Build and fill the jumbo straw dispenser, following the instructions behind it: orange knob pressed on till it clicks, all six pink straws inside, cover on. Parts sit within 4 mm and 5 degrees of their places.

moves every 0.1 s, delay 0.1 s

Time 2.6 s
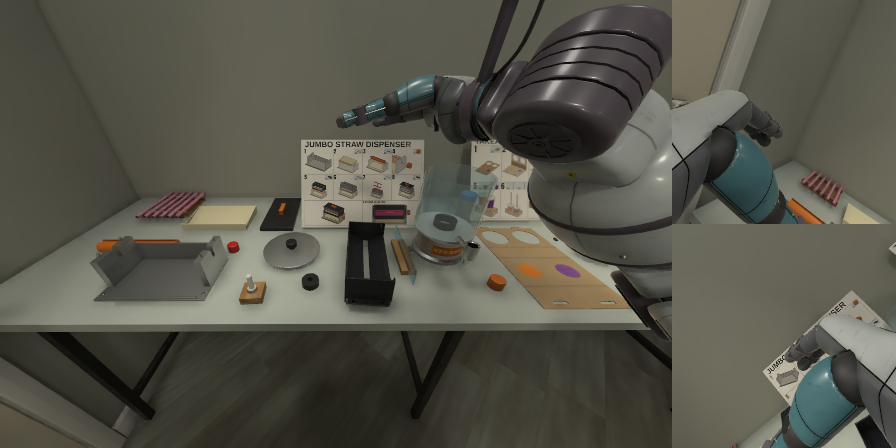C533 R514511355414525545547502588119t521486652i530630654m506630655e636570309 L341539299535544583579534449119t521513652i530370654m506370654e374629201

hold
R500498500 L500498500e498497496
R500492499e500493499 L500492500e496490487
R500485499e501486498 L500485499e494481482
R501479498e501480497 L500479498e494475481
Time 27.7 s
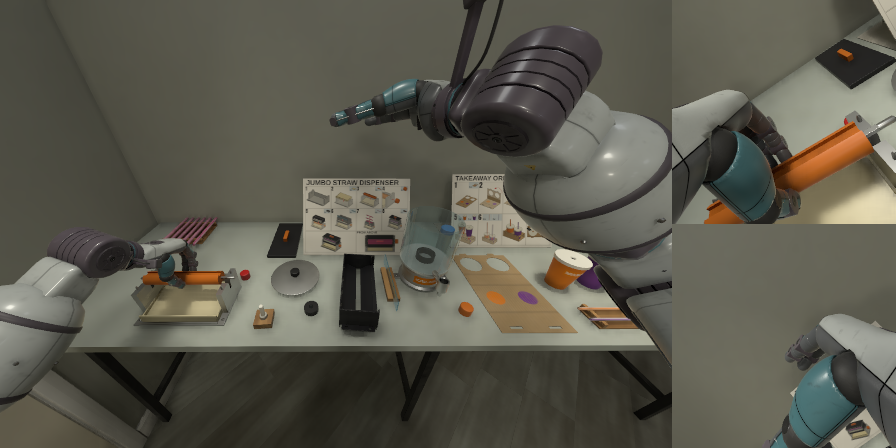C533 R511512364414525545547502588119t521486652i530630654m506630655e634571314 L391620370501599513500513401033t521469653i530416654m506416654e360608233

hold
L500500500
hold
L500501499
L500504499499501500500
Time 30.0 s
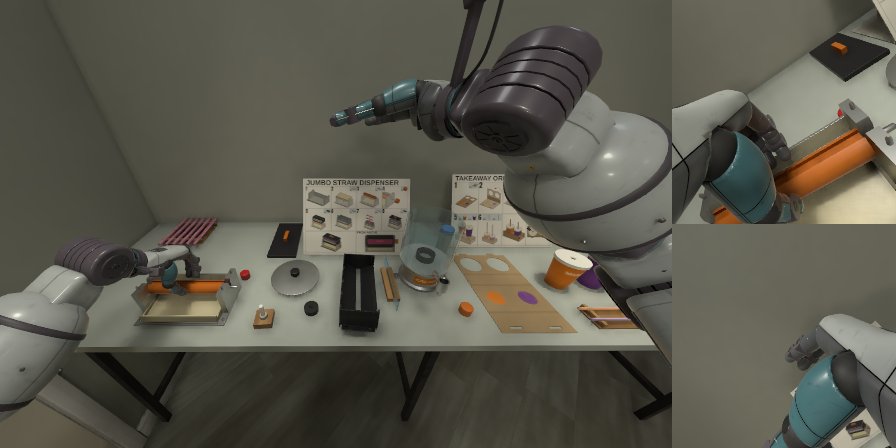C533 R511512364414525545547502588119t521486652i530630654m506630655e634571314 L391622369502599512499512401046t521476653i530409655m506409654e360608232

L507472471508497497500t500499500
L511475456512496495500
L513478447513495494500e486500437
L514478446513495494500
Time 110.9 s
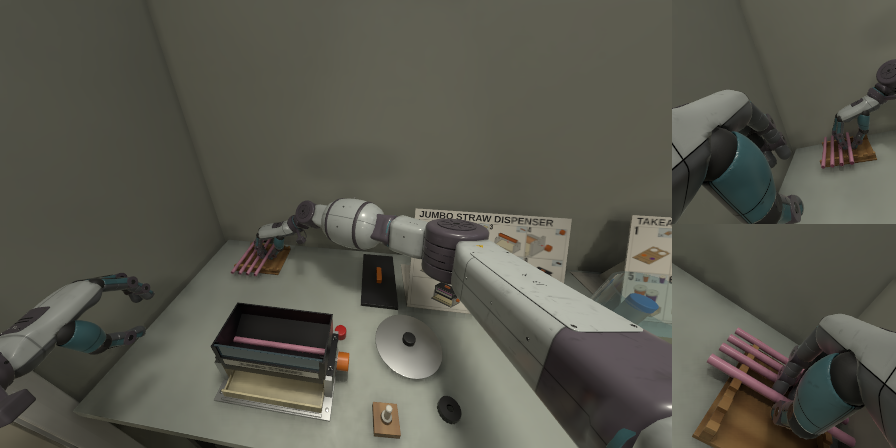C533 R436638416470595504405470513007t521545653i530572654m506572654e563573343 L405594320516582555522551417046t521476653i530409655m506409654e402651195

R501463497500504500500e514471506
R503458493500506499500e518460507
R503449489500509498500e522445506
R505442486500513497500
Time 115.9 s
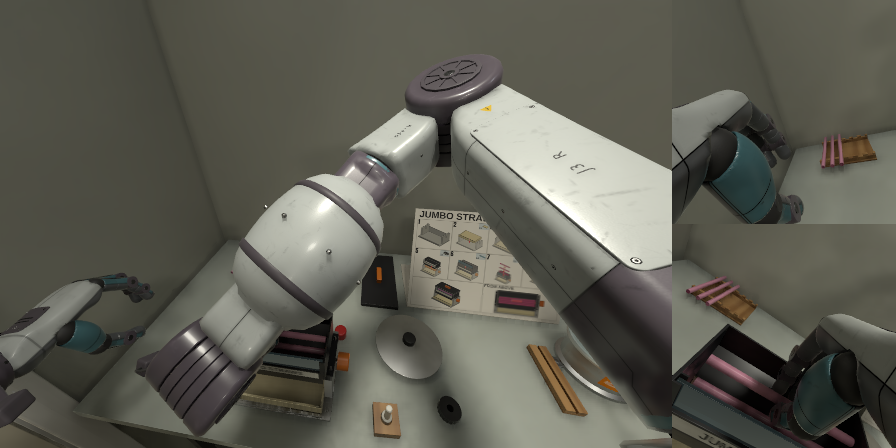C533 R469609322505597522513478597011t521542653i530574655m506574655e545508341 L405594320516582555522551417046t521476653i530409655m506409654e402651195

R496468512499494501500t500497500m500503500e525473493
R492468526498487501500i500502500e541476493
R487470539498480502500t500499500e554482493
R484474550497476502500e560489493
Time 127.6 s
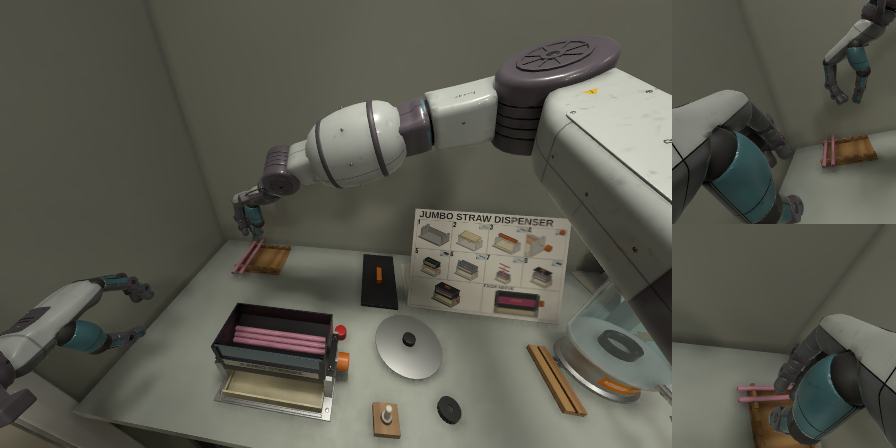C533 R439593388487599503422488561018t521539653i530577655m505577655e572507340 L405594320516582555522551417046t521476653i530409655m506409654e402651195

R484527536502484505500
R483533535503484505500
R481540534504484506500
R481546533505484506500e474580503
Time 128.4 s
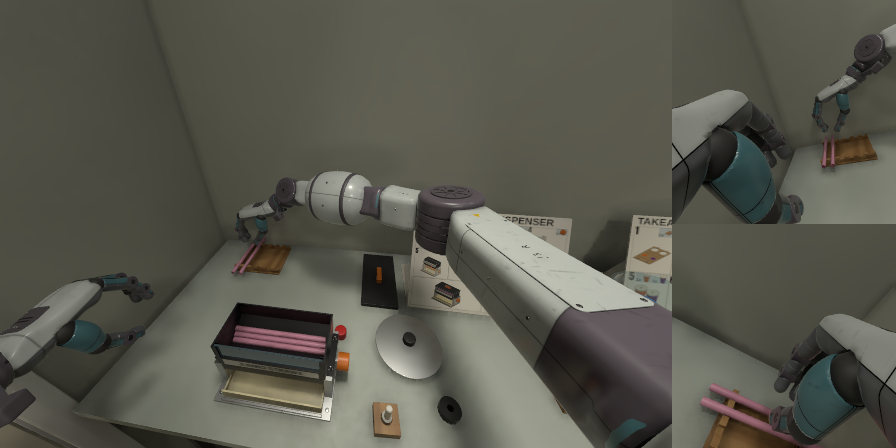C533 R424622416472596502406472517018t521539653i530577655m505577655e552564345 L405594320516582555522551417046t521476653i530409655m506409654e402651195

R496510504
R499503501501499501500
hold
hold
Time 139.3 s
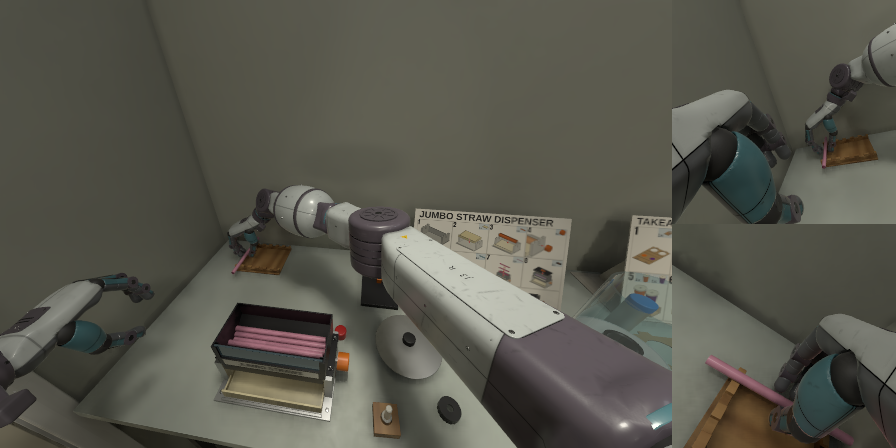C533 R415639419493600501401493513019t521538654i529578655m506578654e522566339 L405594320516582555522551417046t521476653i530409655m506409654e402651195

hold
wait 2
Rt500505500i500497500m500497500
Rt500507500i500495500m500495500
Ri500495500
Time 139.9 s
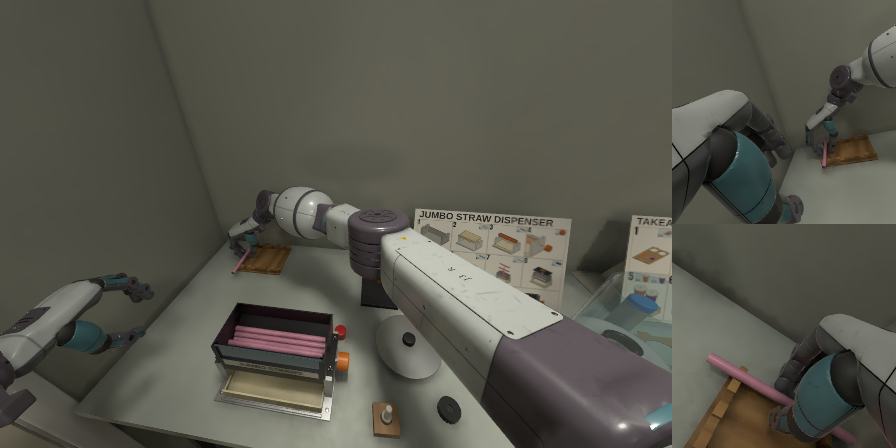C533 R415639419493600501401493513018t521539654i529577655m506577654e522566339 L405594320516582555522551417046t521476653i530409655m506409654e402651194

Rt500506499i500494500m500495500
Rt500502499i500499500m500499500
Rt501506498i500497498m500499499
Rt501510497i500495498m500498499
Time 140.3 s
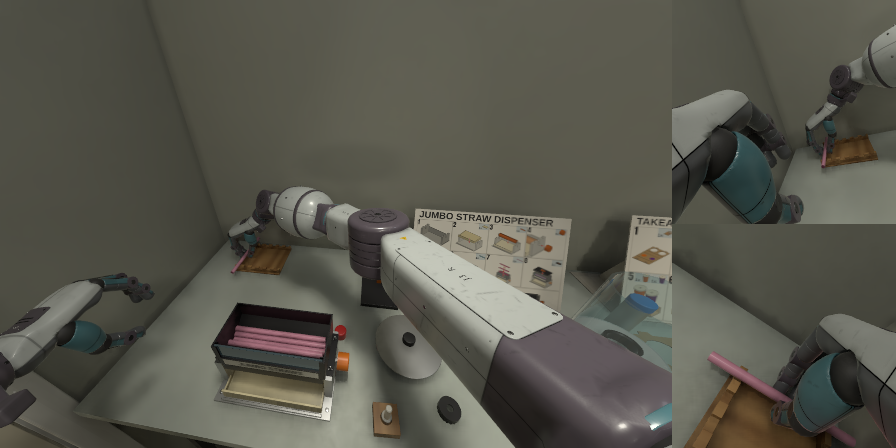C533 R415639419493600501401493513009t521544654i529573655m506573655e522566339 L405594320516582555522551417046t521476653i530409655m506409654e402651195

Rt501512496i500493497m500497498
Ri500493498
Rt501510497
hold
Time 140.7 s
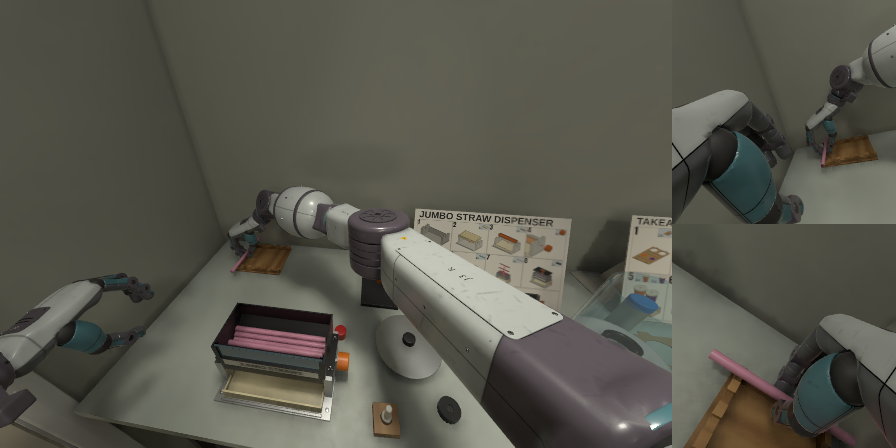C533 R415639419493600501401493513006t521546653i530573654m506573654e522566339 L405594320516582555522551417046t521476653i530409655m506409654e402651194

hold
R500489499e507490503
R501477497500501500500e515482508
R503467494500503500500e526475510
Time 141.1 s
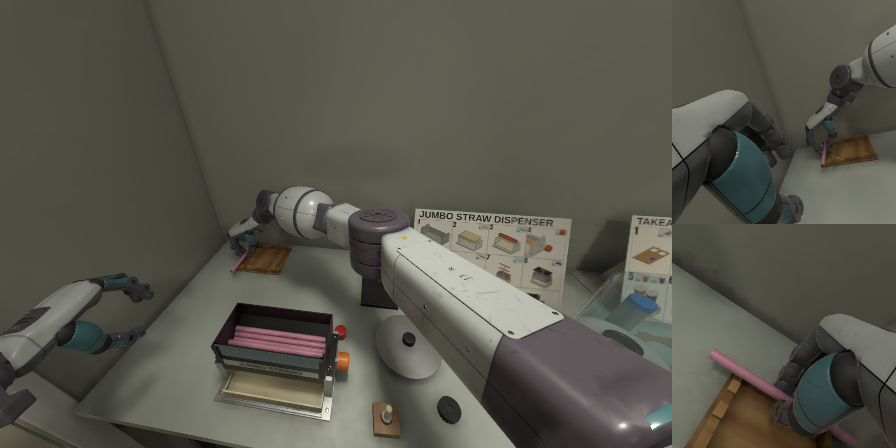C533 R415638418493600501401493513006t521546653i530573655m506573654e523565340 L405594320516582555522551417046t521476653i530409655m506409654e402651194

R505464488501505501500e537471512
R509459481501509501500e547459513
R512456473501512500500
R514453467501514500500
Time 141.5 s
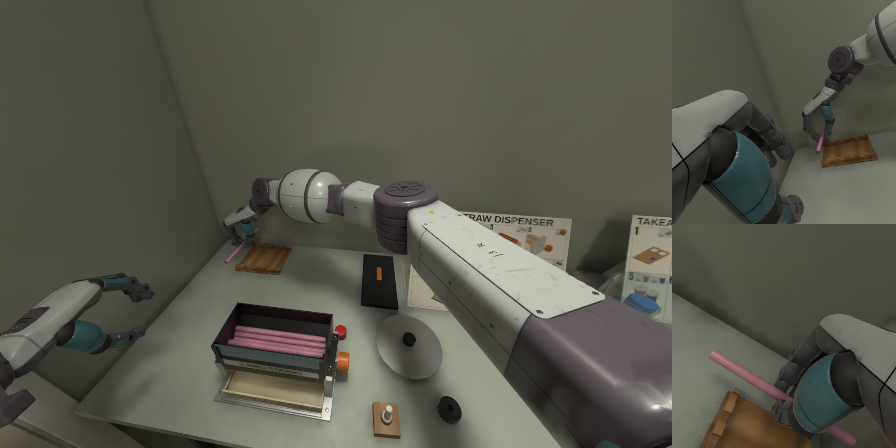C533 R418620412493600504403492524006t521546653i530573655m506573654e542545346 L405594320517582555522551417046t521476653i530409655m506409654e402651194

R516452463501516500500e537427499
R518460463501517501500e529426493 Le500500500
R519469463501516501500e527446492
R520479463500517500500e530476495
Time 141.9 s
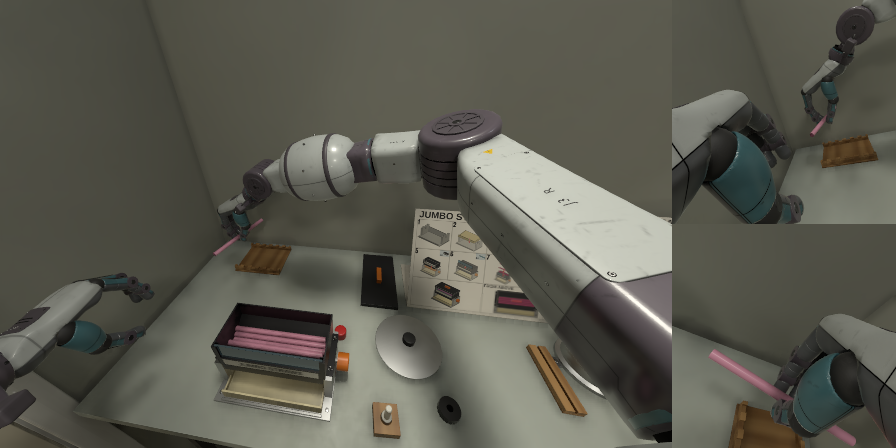C533 R423604400494599509410491543006t521546653i530573655m506573654e553522345 L405594320517582555522552417046t521476653i530409655m506409654e402651195

R523483461500520500500e536502499
R526486458501522500500e533508500 Le499499500
R529491453501524501500e524500498
R530491449502526501500
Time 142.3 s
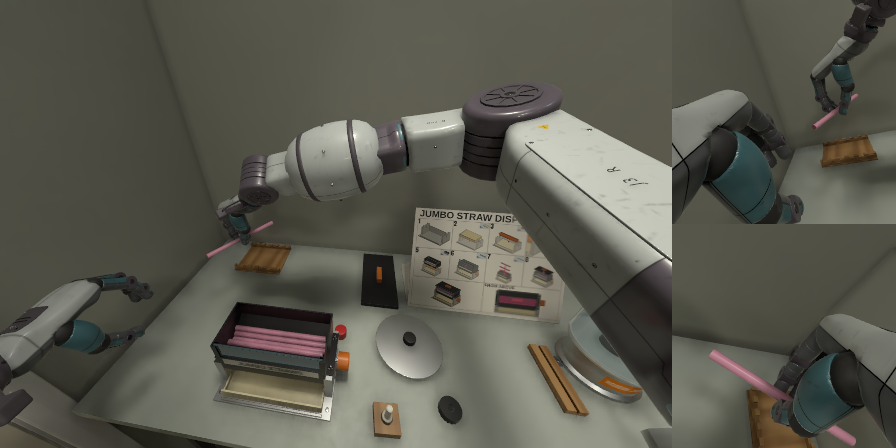C533 R434596383496599512425489565006t521546653i530573655m506573654e567517343 L405594320517582555522551417046t521476653i530409655m506409654e402651194

R532498446502527500500
R533498447502527500500e500491498
R532500448501527500500e491490499
R532502447501526500500e483493500
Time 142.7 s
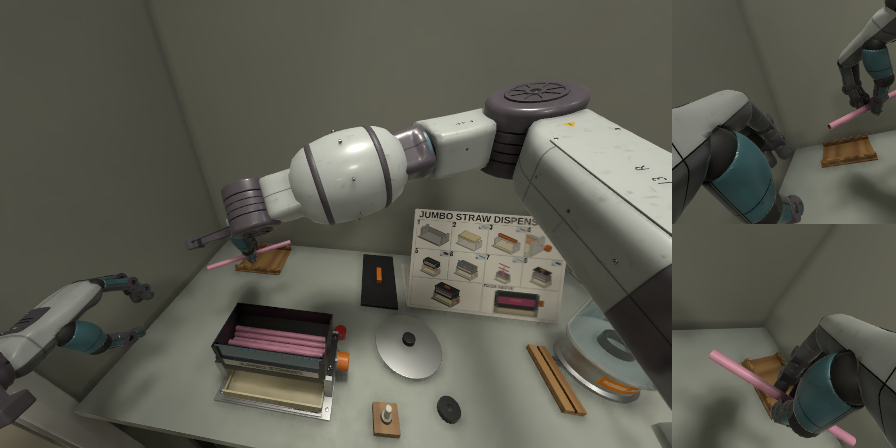C533 R449594359497598517459483590006t521546653i530573655m506573654e572514342 L405594320517582555522551417046t521476653i530409655m506409654e402651194

R530505445502525500500e474489500
R530508445502525500500e466490500
R527509448502523500500e463496501
R523510453501520500500e459490498
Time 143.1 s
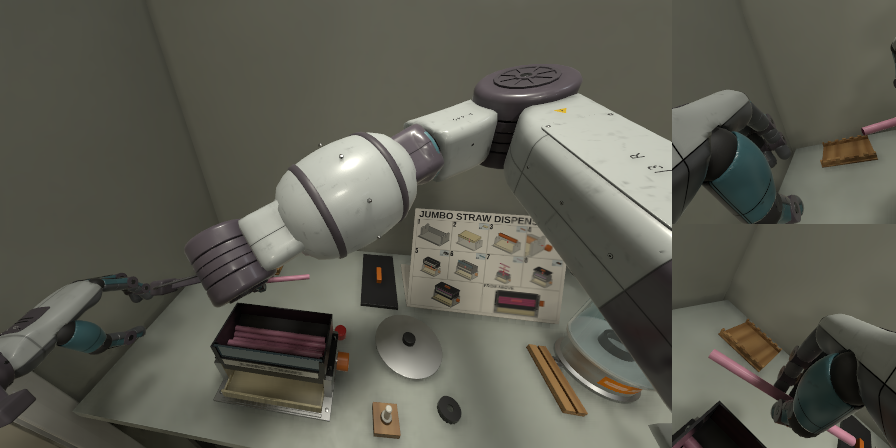C533 R462596336499598521494479598006t521546653i530573655m506573654e562511343 L405594320516582555522551417046t521476653i530409655m506409654e402651195

R518509464500516499500e459480493
R512506476500511498500e466475491
R506504487500506498500e478483493
Re490493497
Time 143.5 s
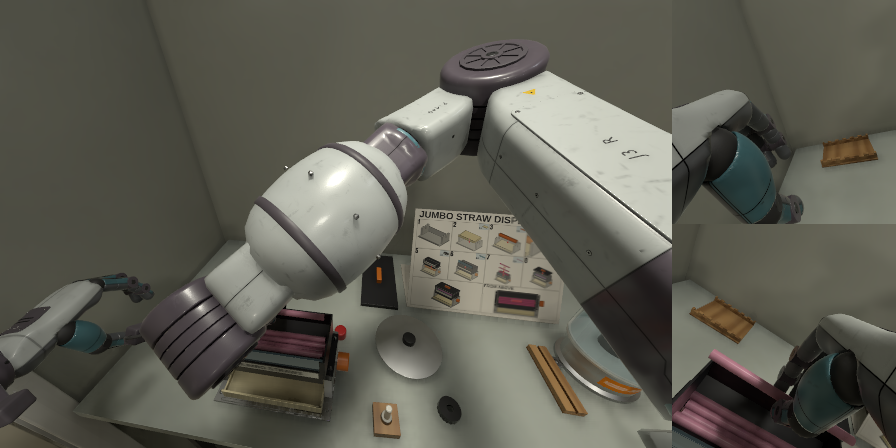C533 R469599323502597523513477597006t521546653i530573655m506573654e550503340 L405594320516582555522551417046t521476653i530409655m506409654e402651195

R500501499
Rt500509498m500496499
R499501500499500499500
R498509499499500497500
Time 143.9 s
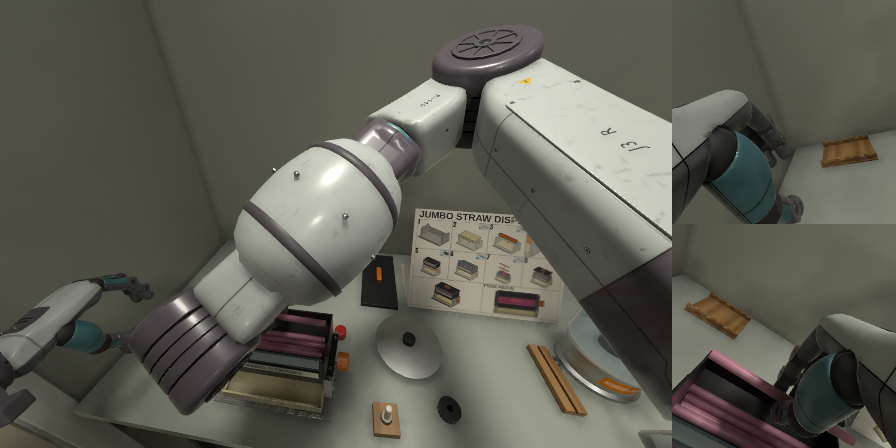C533 R469599322503597522514477596007t521546653i530572655m506573654e549503340 L405594320516582555522551417046t521476653i530409655m506409654e402651194

R498520498499500496500
R498527499499499496500
R499526500e489515504
R500520500500500500500e491511502
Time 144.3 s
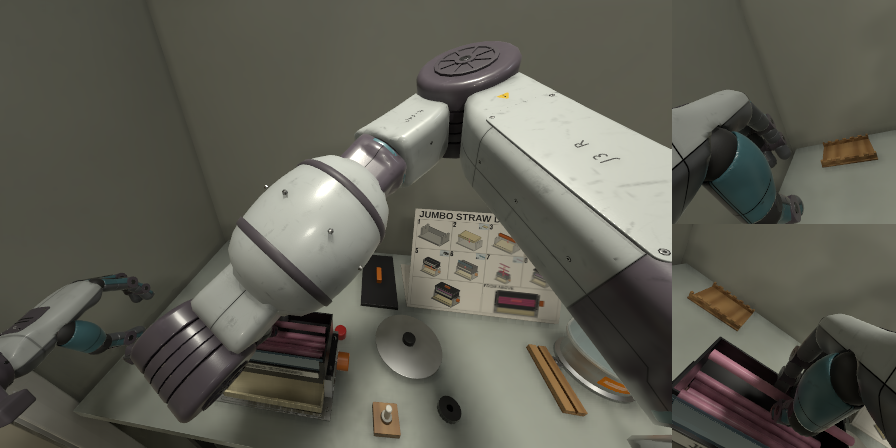C533 R469608322508597521512478597007t521546653i530572654m505573654e544509341 L405594320516582555522551417046t521476653i530409655m506409654e402651194

R501513499
R500506499
R500502500
hold
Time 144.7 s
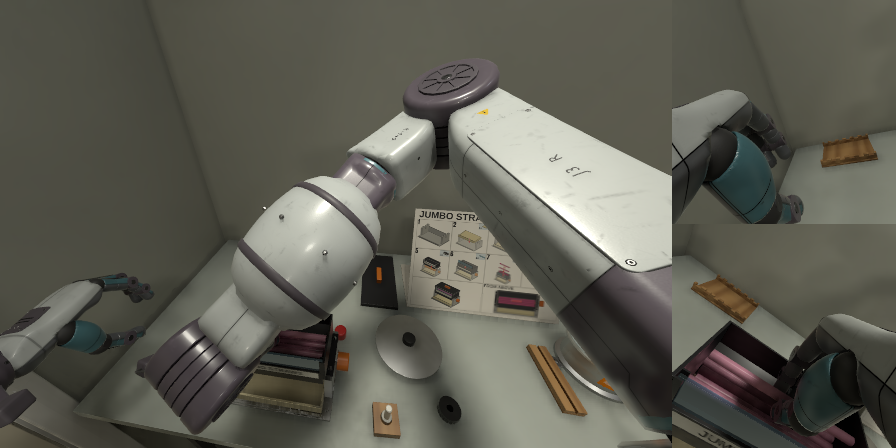C533 R469612322508597521512478597007t521546653i530572654m505573654e542511342 L405594320516582555522551417046t521476653i530409655m506409654e402651194

hold
Rt501508497i500494498
Rt500503499i500498499m500499499
Rt500499500i500501500m500501500
R500498500
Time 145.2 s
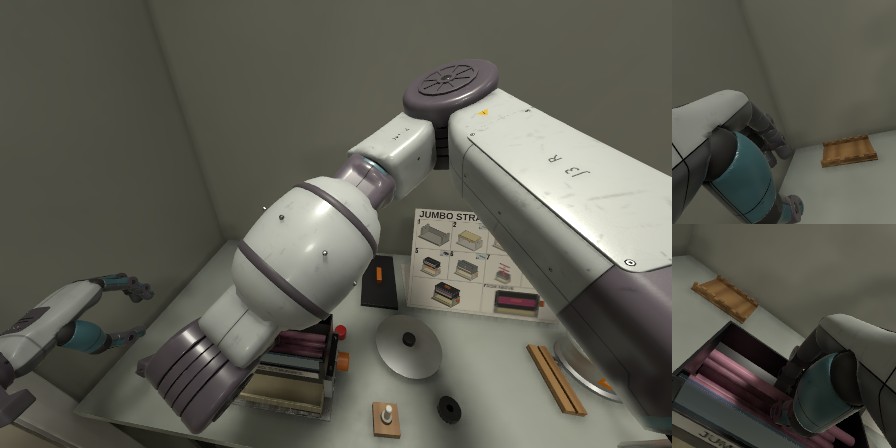C533 R469612322508597521512478597007t521545653i530572654m505573654e542511342 L405594320516582555522551417046t521476653i530409655m506409654e402651194

R500487500i500501500m500501500
R502475502500501500500t500499500i500501500m500501500
R508470508499505501500t500498500i500502500m500503500e519474494
R517472517498511503500t500492500i500506500m500506500e524464489
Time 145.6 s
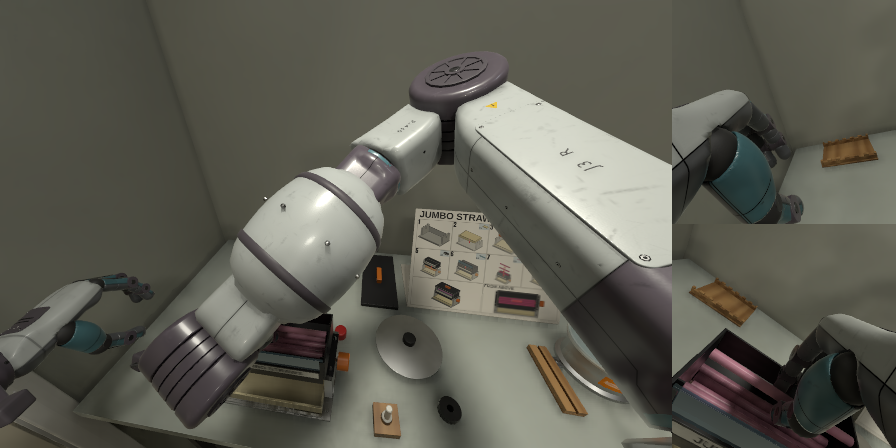C533 R470606322508598521513478597011t521543654i530574655m505575654e547505340 L405594320517582555522551417046t521476653i530409655m506409654e402651194

R530480531497519504500t500490500i500509500m500509500e539474492
R541489542496526505500t500489500i500511500m500510500e553494498
R547496548495530505500t500492500i500508500m500508500e559507501
R549497550495531505500i500504500m500504500e555509498
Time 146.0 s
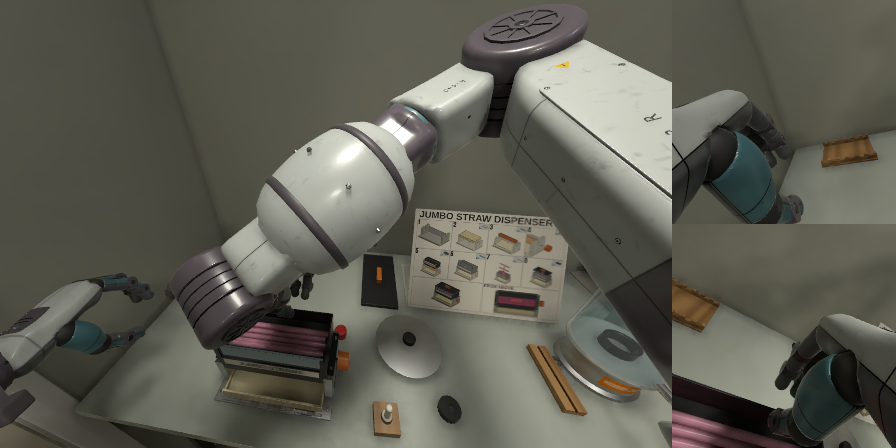C532 R483598336506599514543485589032t521532654i530585655m505585654e567500339 L405594320517582555522552417046t521476653i530409655m506409654e402651195

R549499549495531503500e550511497
R548499549495531502500e543513496
R547502549495531501500e537513496
R548507549495531501500e530513496
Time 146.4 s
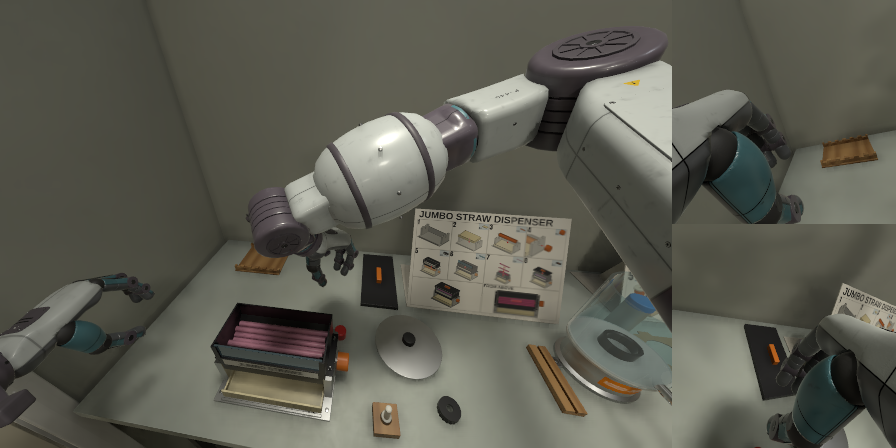C533 R501598354504600505575494566037t521530654i530587655m505588654e583504337 L405594320517582555522551417046t521476653i530409655m506409654e402651194

R547514548495530500500
R545520546495529499500
R543529544495528499500e509525504
R540536541496526498500e502526506
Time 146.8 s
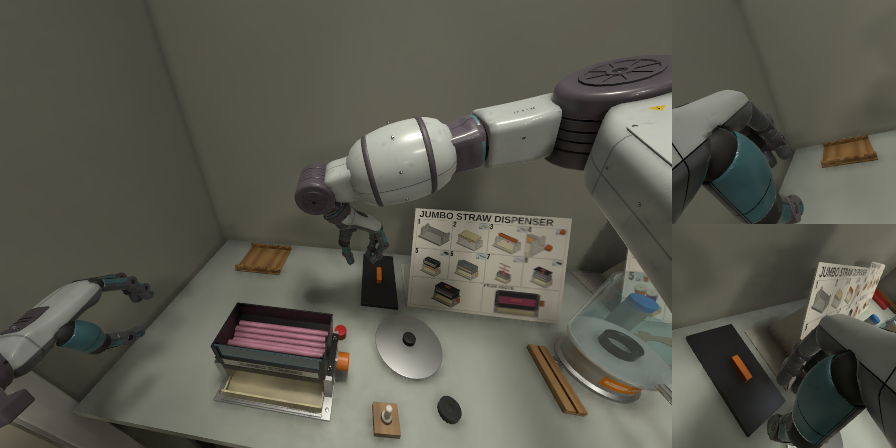C533 R523604375502600493597499523038t521529654i530587655m505588654e595514337 L405594320516582555522551417046t521476653i530409655m506409654e402651195

R535540535496522498500e498527507
R529540529497518498500
R520532521498513498500
R512521513500508499500
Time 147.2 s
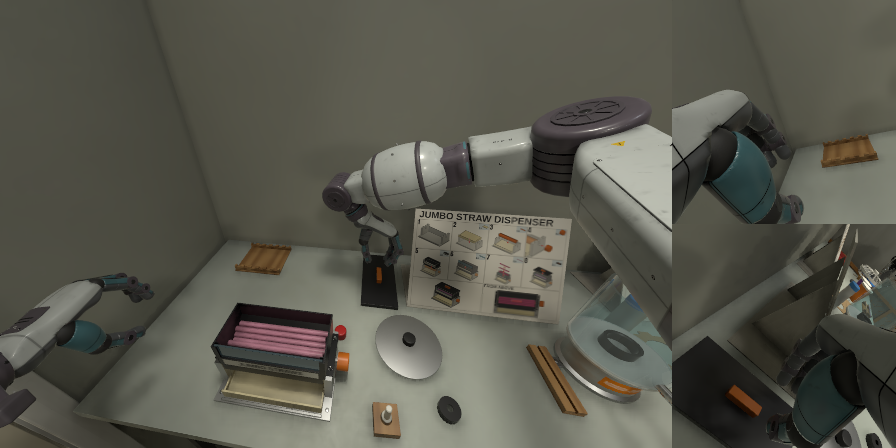C533 R537621389501599486600497492038t521529654i530587655m505588654e593526340 L405594320516582555522551417046t521476653i530409655m506409654e402651194

R505509506501503499500
R502503501
hold
hold
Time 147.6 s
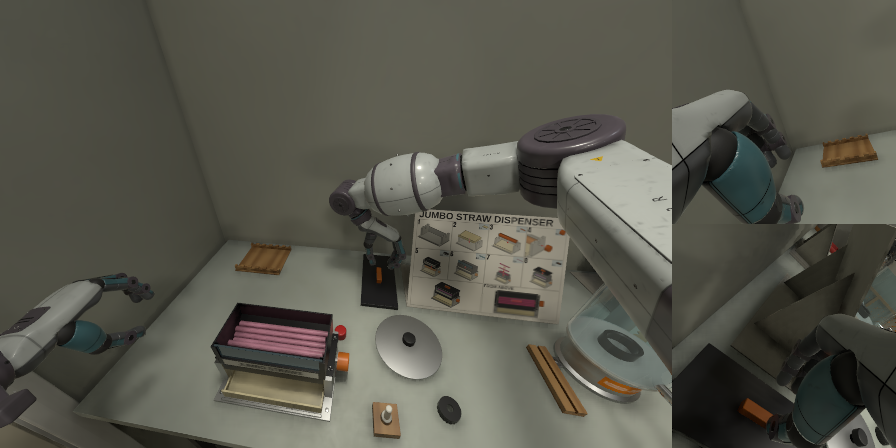C533 R539625391502599485599496487038t521529654i530587655m505588654e593528340 L405594320516582555522551417046t521476653i530409655m506409654e402651194

R498513501t500504500i500499500m500499500
R497525502i500495500m500495500e492512504
R497529501e491512504
R498522501t501503499i500499500m501500500
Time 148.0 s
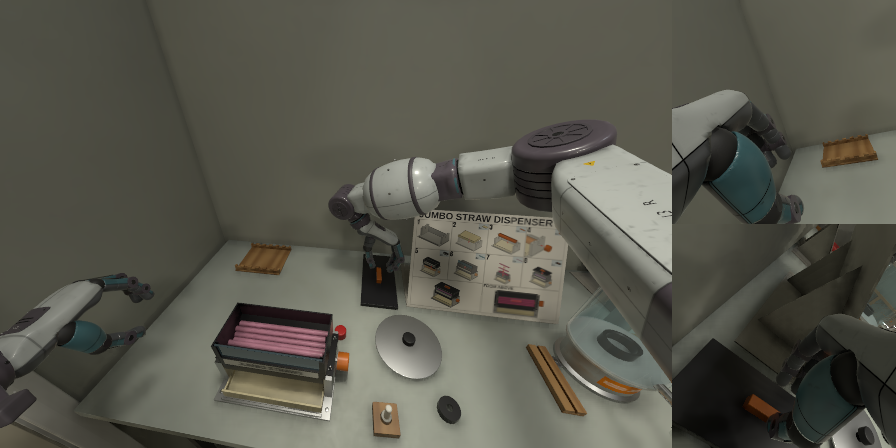C533 R539630392502599486599496487033t521532654i530586655m505586654e591530341 L405594320516582555522551417046t521476653i530409655m506409654e402651195

R499516500t501509498i500496499m501499499
R501512499t501500500i500499500m500499500
Rt500498500
R500502500t499496501
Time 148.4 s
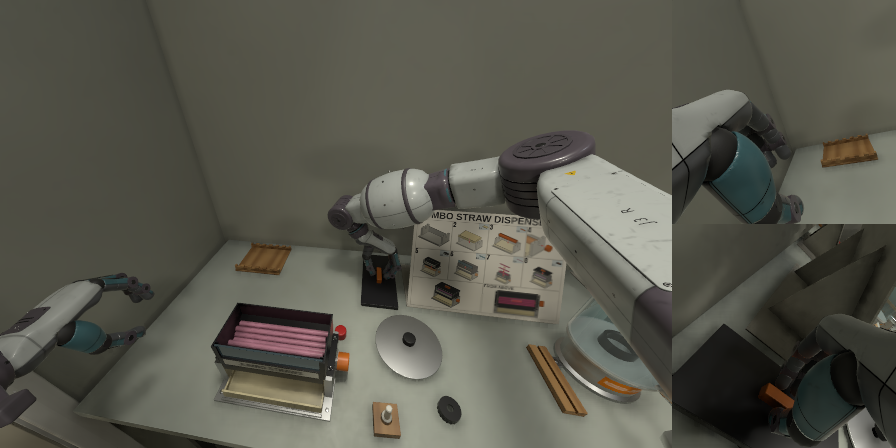C533 R538637392502599486599496487024t522538652i530581654m506583654e589534342 L405594320516582555522551417046t521476653i530409655m506409654e402651194

Rt499497501
Rt500497501
Rt500498501i500499500m500499500
Rt500503500i500495500m500495500
hold
R500502500500500500500t500504500i500495500m500495500
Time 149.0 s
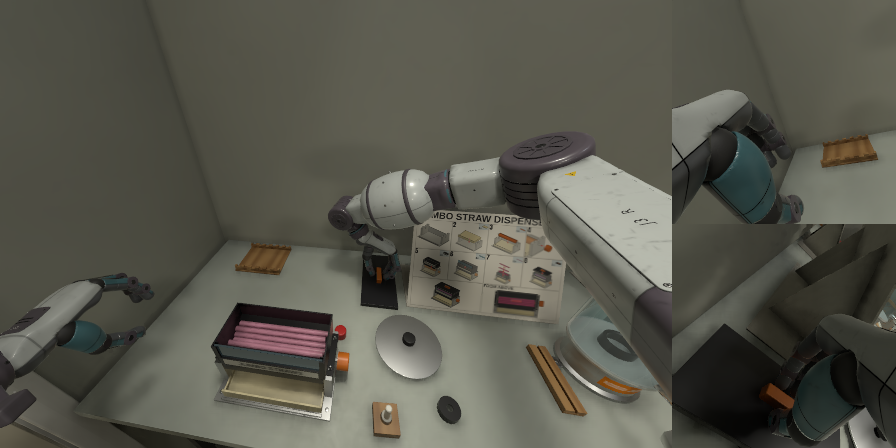C533 R538637392502599486599497487024t522537653i530580655m506581654e589534342 L405594320516582555522551417046t521476653i530409655m506409654e402651195

Rt500504500i500495500m500495500
Rt500504500i500499500m500495500
Rt500504500i500501500m500501500
Rt500499500i500499500m500499500
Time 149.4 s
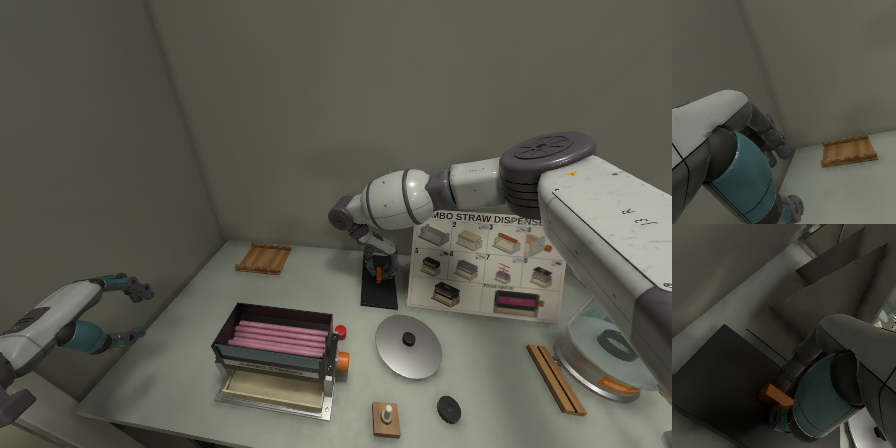C533 R538637392501599486599497487014t521540653i530575655m506575655e590534342 L405594320516582555522551417046t521476653i530409655m506409654e402651195

Rt501513496i500489497m501495498
Rt503525491i499480493m501489496
Rt504535484i499475489m501487494
R500501500i499477490
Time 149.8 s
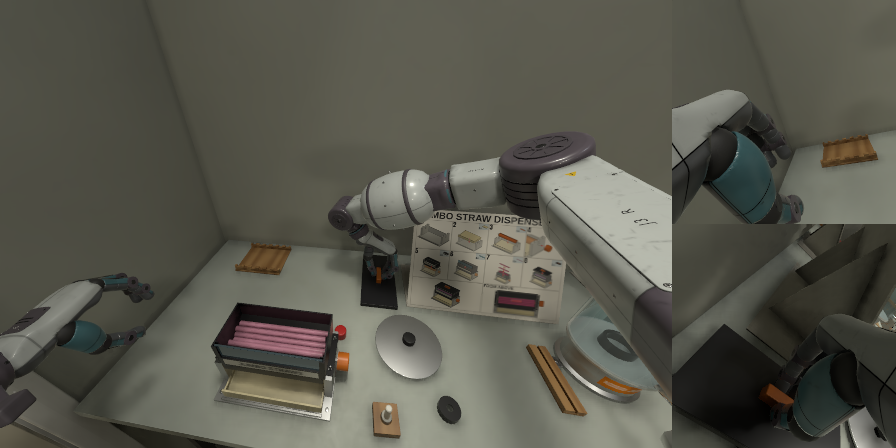C533 R538638392502599486599497487010t521543652i528573654m506574654e589534342 L405594320516582555522551417046t521476653i530409655m506409654e402651194

Rt505535485i500476490m500487495
Rt505534485
hold
R500499500
R499490499
R498478498500499501500
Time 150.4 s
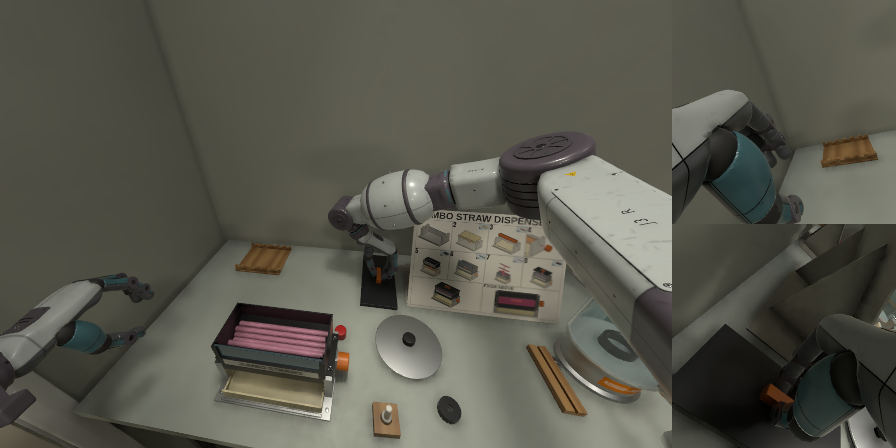C533 R538636392502599486599496487009t521543652i529573654m505573654e590533342 L405594320516582555522551417046t521476653i530409655m506409654e402651194

R494467495500497500500e506481496
R489462490500494500500e503475496
R481456484500489500500e502472495
R477450478501486500500e502469494
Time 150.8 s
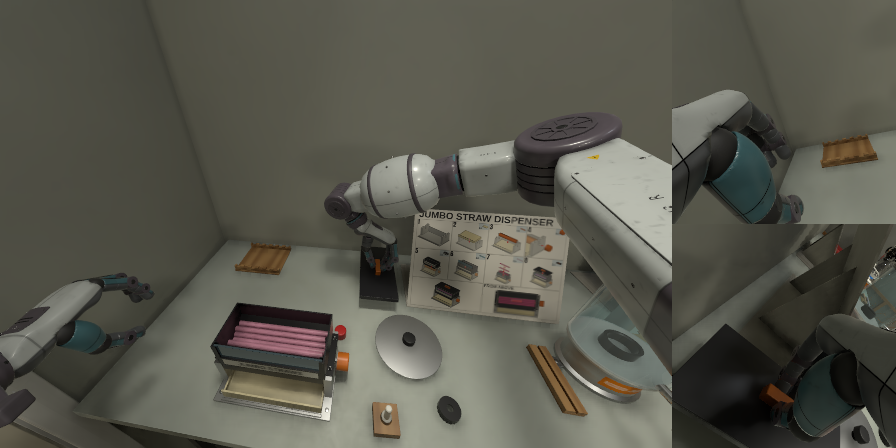C533 R535623389502599487600497494009t521543652i529573654m505573655e591527340 L405594320516582555522551417046t521476653i530409655m506409654e402651194

R473450474501484500500e499469494
R470452471500482500500e497471494
R466460467500479499500e485462494
R462468462500476499500e479458493
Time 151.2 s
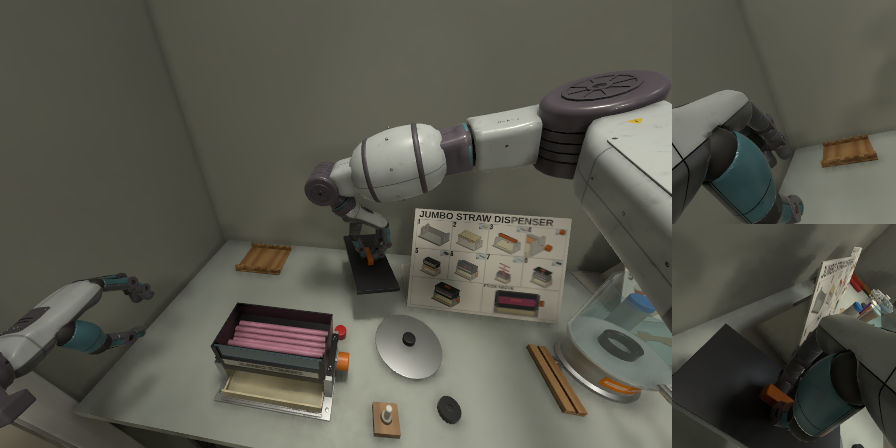C533 R522601376506599490597497523009t521543652i529573654m505573655e590510337 L405594320516582555522551417046t521476653i530409655m506409654e402651194

R458478458499474499500e477466495
R456488455499473499500e477481499
R456494455499472500500e475487501
R457497455499471500500e473489501
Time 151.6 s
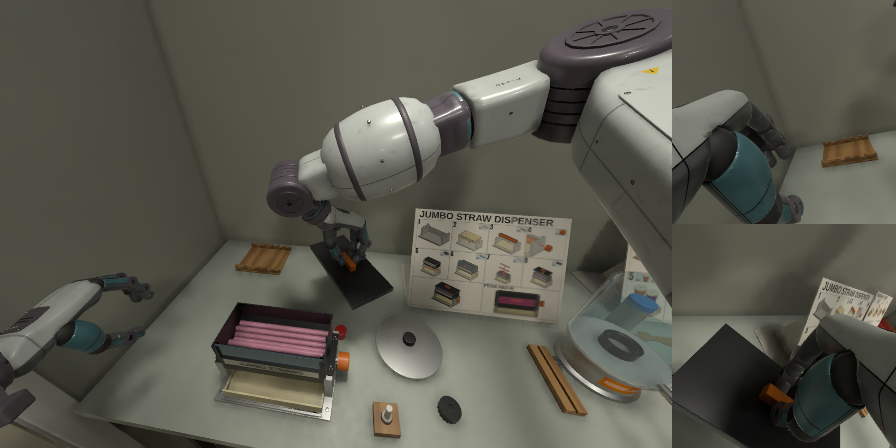C533 R504595358511599493581495559009t521543652i529573654m505573654e580499336 L405594320516582555522551417046t521476653i530409655m506409654e402651195

R456498455499471500500e470490501
R455500453499471500500e467492501
R455500453499472500500e465493501
R457501454499472500500e464494500
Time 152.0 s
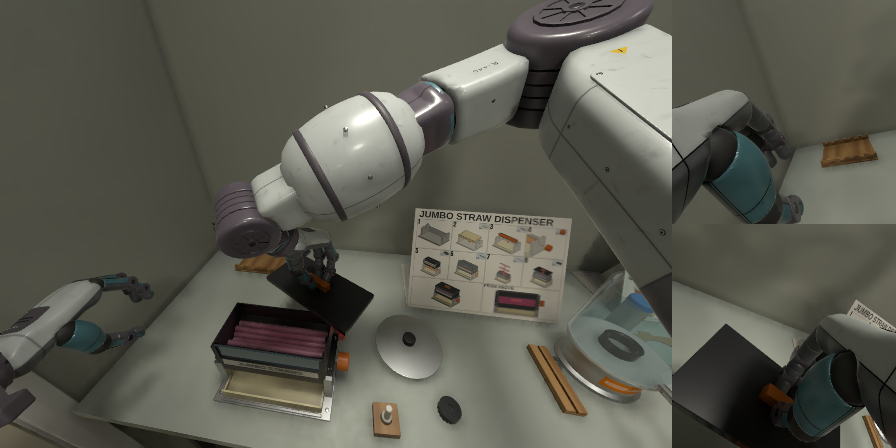C533 R485595338515599498549494587009t521543652i529573654m505573654e565495337 L405594320516582555522551417046t521476653i530409655m506409654e402651195

R460502458499474501500e466495499
R465503463499477501500e470498499
R474502472499483501500e478499499
R483501482499489500500
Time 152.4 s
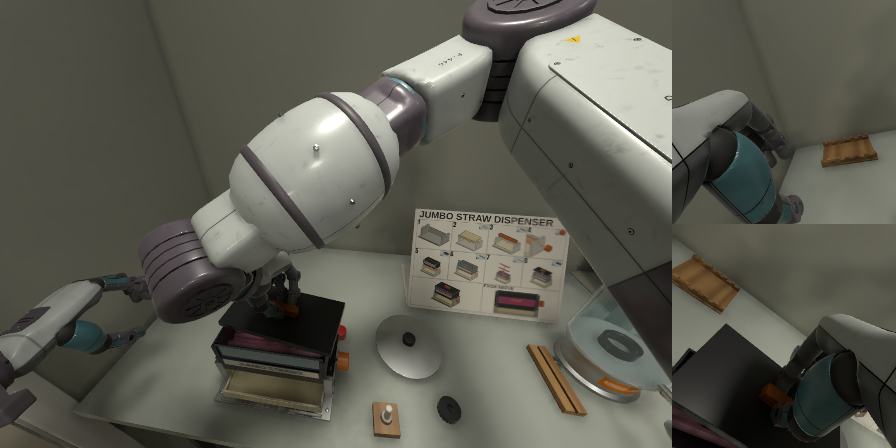C533 R472596324515599502520494598009t521543652i529573654m505573654e554493336 L405594320516582555522551417046t521476653i530409655m506409654e402651195

R491500492499494501500
hold
hold
hold
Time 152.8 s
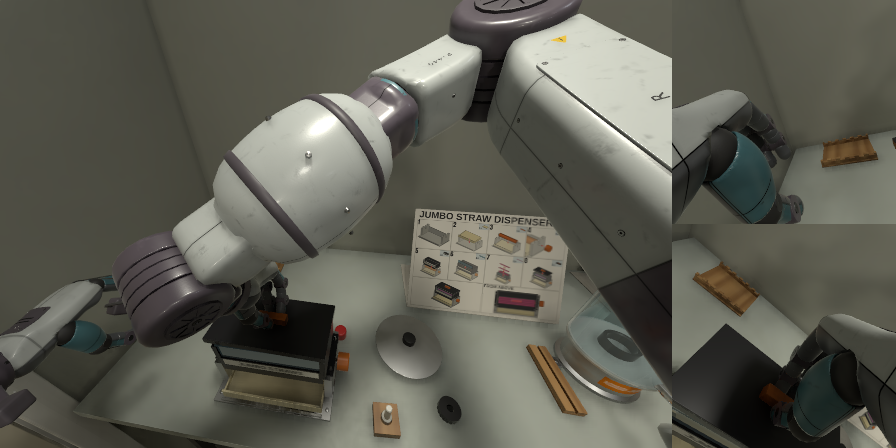C533 R469596321514599503513495599009t521543652i529573654m505573654e550493336 L405594320516582555522551417046t521476653i530409655m506409654e402651194

R501501497505500500500
R502502494509499500500
R501505494508499500500
R500508497504499500500
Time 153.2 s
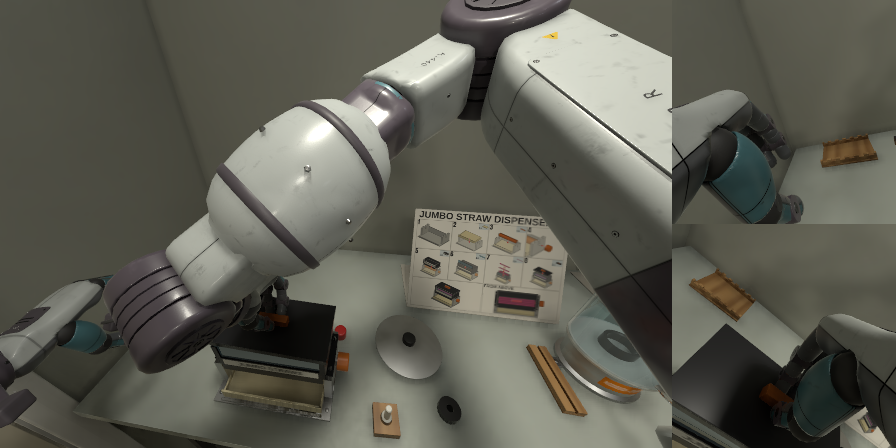C533 R469597320514598512512487598009t521543652i529573654m505573654e546493335 L405594320516582555522551417046t521476653i530409655m506409654e402651195

R499509500
R498507501
R497505501500500498500
R497504500500500497500
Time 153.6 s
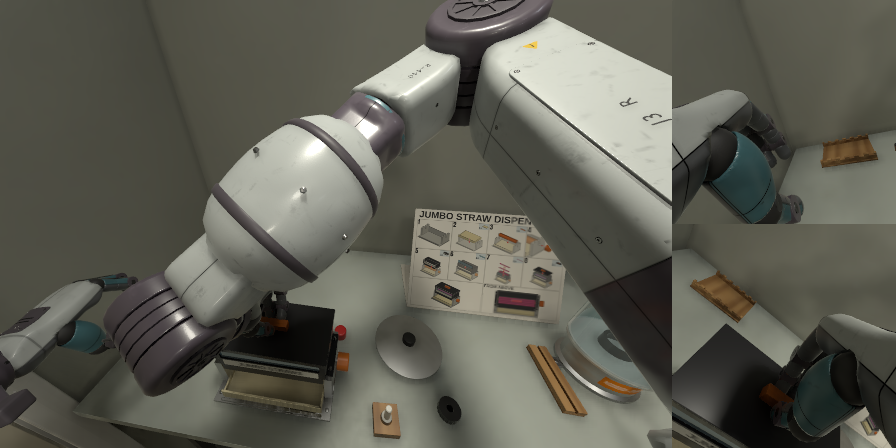C533 R468600320515598513511486598009t521543652i529573654m505573654e542495336 L405594320516582555522551417046t521476653i530409655m506409654e402651194

R498503502499501497500
R499502504t504534485m501487493
R500502505497500500500e506501501
R501503504495500501500e511502502
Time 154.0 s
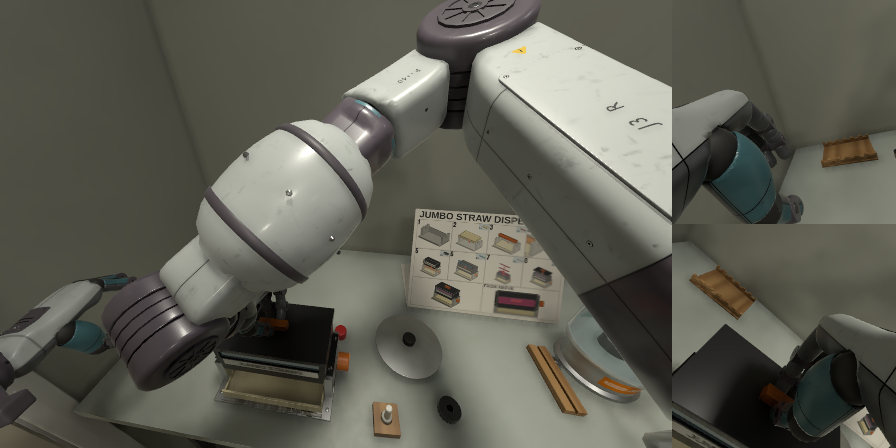C533 R468601321518598511512487598009t521543652i529573654m505573654e541495336 L405594320516582555522551417046t521476653i530409655m506409654e402651194

R501503503495500501500e511502502
R501502502496500501500
R500501502
R500500501499500500500
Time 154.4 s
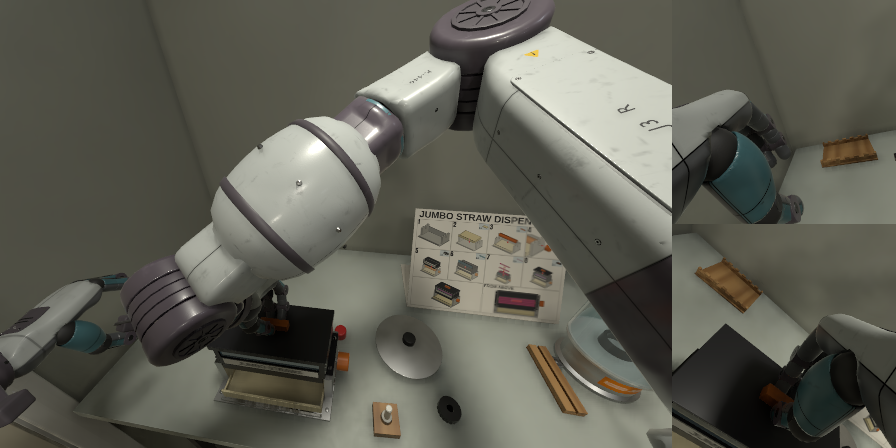C533 R468602321516599505512493599009t521543652i529573654m505573654e546496337 L405594320516582555522551417046t521476653i530409655m506409654e402651194

hold
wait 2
R500501500
R501503499500499499500
R501504499
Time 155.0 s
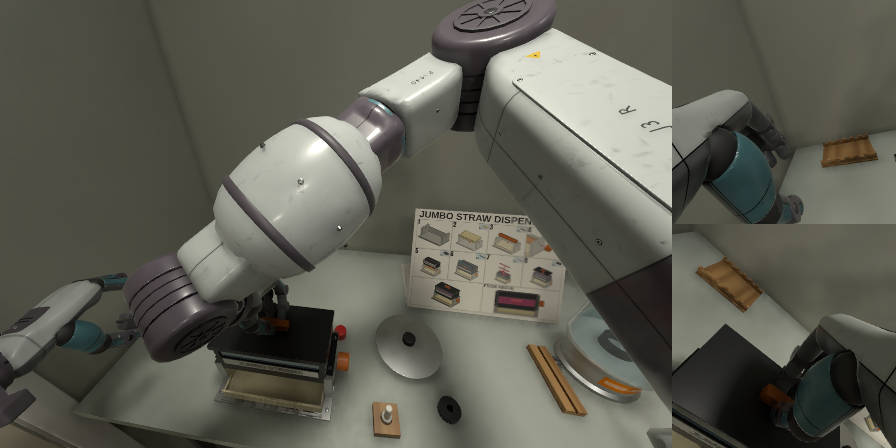C533 R468602322516599504512494599009t521543652i529573654m505573654e546497337 L405594320516582555522551417046t521476653i530409655m506409654e402651195

R501505499
R500500500500500500500
hold
hold
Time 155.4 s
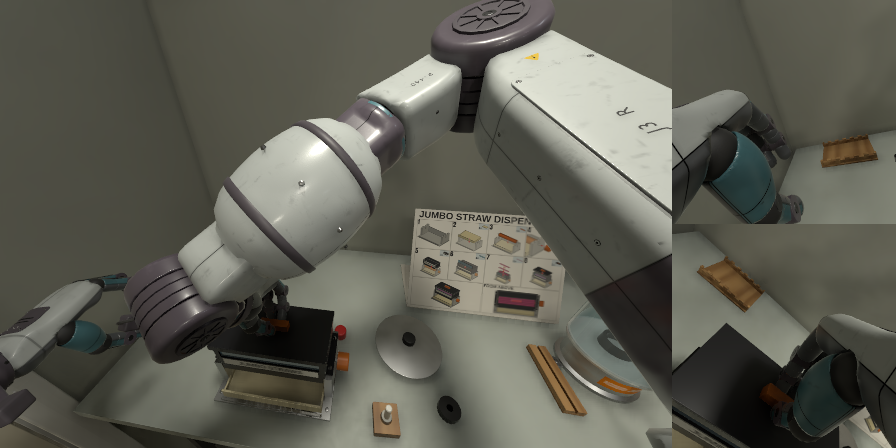C533 R468603321516599504511494599009t521544652i529573654m505573654e547497337 L405594320516582555522551417046t521476653i530409655m506409654e402651195

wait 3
R501500500t502529489i500480492m501489495
Rt501512496i500491497m500495498
Rt500499500i500501500m500501500
hold
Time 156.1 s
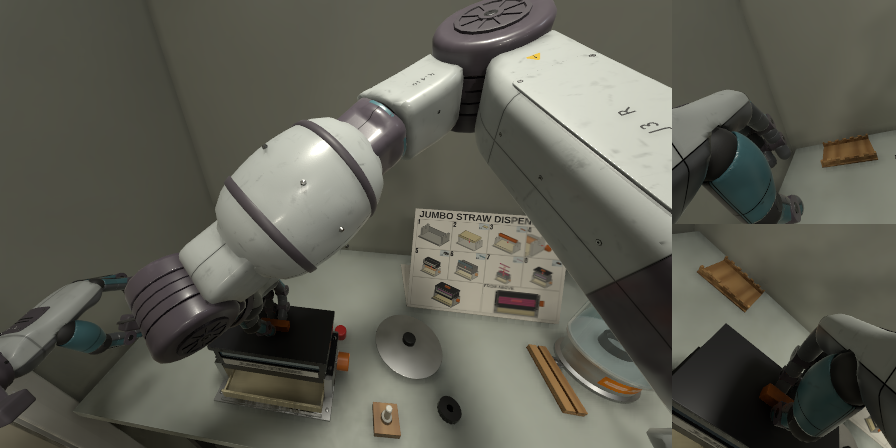C533 R468603321516599504511494599011t521543653i529574654m505574655e547497337 L405594320516582555522551417046t521476653i530409655m506409654e402651194

hold
R500499500t500500499i500501500m500501500
R500488500t500498500i500502500m500502500
R500476499t500494500i500506500m500506500
R504468495t500490501i501509500m500509500
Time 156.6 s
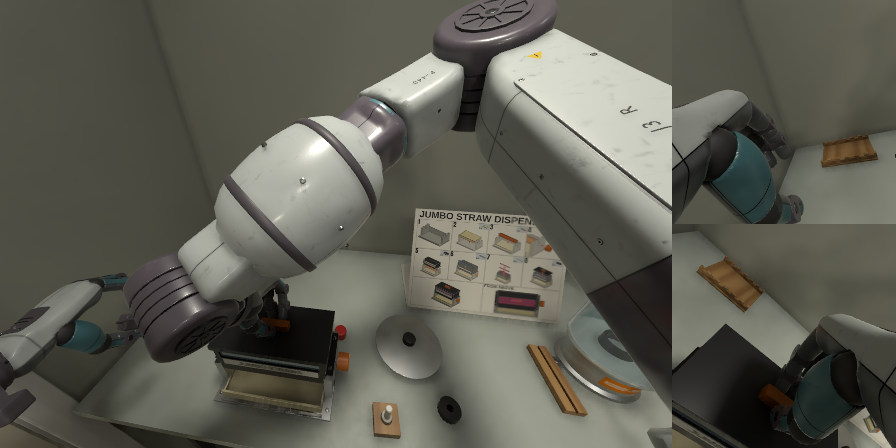C533 R469601321517599504511494599015t521540652i529576655m505576655e547496337 L405594320516582555522551417046t521476653i530409655m506409654e402651194

R509466490t500489501i501511500m500510500e515477490
R517462481t500489501i501511500m501510500e518472486
R524459474t500489500i500510500m501511500e524471485
R527460471t501489500i500510500m500511500e524473484
